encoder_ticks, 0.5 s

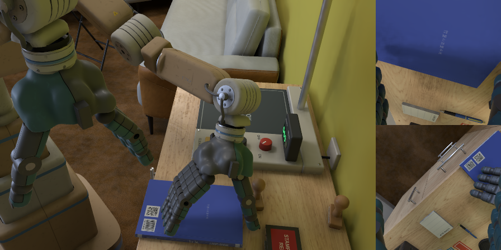R joints 85 -4 40 15 -117 -60, 655 34 288, 0 0 -100, 0 100 0, 156, tips 0 -96 181, 43 93 184, 14 93 184, -14 93 184, -43 93 184. L joints 54 23 40 -135 82 55, 737 250 53, 22 -40 -89, 55 80 -22, 156, tips 0 96 181, 43 -93 183, 14 -93 183, -14 -93 183, -43 -93 183. Torso joints 519. Camera 1063 -74 681, -61 48 -63, 62 78 0
3015,1998,2503,2222,718,1361,156,0,-96,181,43,93,184,14,93,184,-14,93,184,-43,93,184,2661,2306,2508,509,2979,2670,156,0,96,181,43,-93,183,14,-93,183,-14,-93,183,-43,-93,183,519

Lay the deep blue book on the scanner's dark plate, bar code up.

3016,1998,2502,2222,719,1360,156,0,-96,181,43,93,184,14,93,184,-14,93,184,-43,93,184,2616,2260,2619,468,3002,2741,156,0,96,181,43,-93,183,14,-93,183,-14,-93,183,-43,-93,183,519
